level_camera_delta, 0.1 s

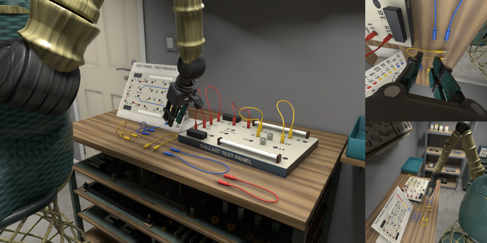R -40 309 945, -28 85 44, -79 5 -61, 26. Base. Camera 441, -1 33 95, 100 2 0

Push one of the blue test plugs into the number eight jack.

R499502499500495501500 B500500500
